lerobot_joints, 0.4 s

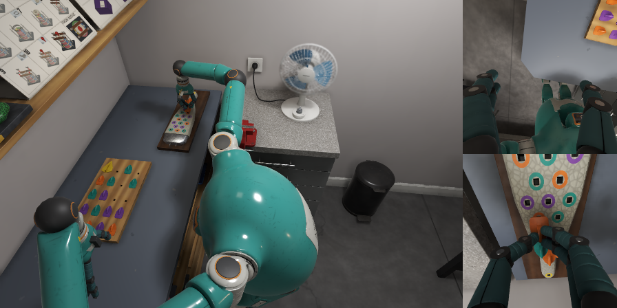R joints 106 128 -99 80 103 -81 -16, 271 -730 88, -1 -11 -99, 98 -19 1, 1, tips 0 -9 145, 12 9 147, -12 9 146. L joints 123 72 -54 108 -59 115 -16, 400 189 282, 0 0 -100, 0 -100 0, 126, tips 0 75 145, 12 -74 147, -12 -74 147. Torso joints 412. Base. Camera 53 495 1002, 0 -69 -73, -100 2 -2
{"right_j1.pos": 106.0, "right_j2.pos": 128.1, "right_j3.pos": -99.2, "right_j4.pos": 80.0, "right_j5.pos": 103.4, "right_j6.pos": -80.8, "right_j7.pos": -16.0, "right_grip.pos": 1, "right_thumb_x.pos": 0.0, "right_thumb_y.pos": -9.3, "right_thumb_z.pos": 145.4, "right_index_x.pos": 11.5, "right_index_y.pos": 9.2, "right_index_z.pos": 146.7, "right_middle_x.pos": -11.5, "right_middle_y.pos": 8.7, "right_middle_z.pos": 146.5, "left_j1.pos": 123.2, "left_j2.pos": 72.3, "left_j3.pos": -53.9, "left_j4.pos": 107.8, "left_j5.pos": -59.4, "left_j6.pos": 114.5, "left_j7.pos": -16.4, "left_grip.pos": 100, "left_thumb_x.pos": 0.0, "left_thumb_y.pos": 75.1, "left_thumb_z.pos": 145.4, "left_index_x.pos": 11.5, "left_index_y.pos": -74.0, "left_index_z.pos": 146.6, "left_middle_x.pos": -11.5, "left_middle_y.pos": -74.0, "left_middle_z.pos": 146.6, "t1.pos": 412.2, "forward.pos": 0.0, "left.pos": 0.0, "turn_left.pos": 0.0}

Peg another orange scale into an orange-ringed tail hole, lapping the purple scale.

{"right_j1.pos": 105.4, "right_j2.pos": 127.7, "right_j3.pos": -101.3, "right_j4.pos": 80.1, "right_j5.pos": 104.1, "right_j6.pos": -78.3, "right_j7.pos": -15.5, "right_grip.pos": 0, "right_thumb_x.pos": 0.0, "right_thumb_y.pos": -4.1, "right_thumb_z.pos": 143.3, "right_index_x.pos": 11.5, "right_index_y.pos": 4.6, "right_index_z.pos": 145.0, "right_middle_x.pos": -11.5, "right_middle_y.pos": 4.6, "right_middle_z.pos": 144.7, "left_j1.pos": 123.2, "left_j2.pos": 72.3, "left_j3.pos": -53.9, "left_j4.pos": 107.8, "left_j5.pos": -59.4, "left_j6.pos": 114.5, "left_j7.pos": -16.4, "left_grip.pos": 100, "left_thumb_x.pos": 0.0, "left_thumb_y.pos": 75.1, "left_thumb_z.pos": 145.4, "left_index_x.pos": 11.5, "left_index_y.pos": -74.0, "left_index_z.pos": 146.6, "left_middle_x.pos": -11.5, "left_middle_y.pos": -74.0, "left_middle_z.pos": 146.6, "t1.pos": 412.2, "forward.pos": 0.0, "left.pos": 0.0, "turn_left.pos": 0.0}
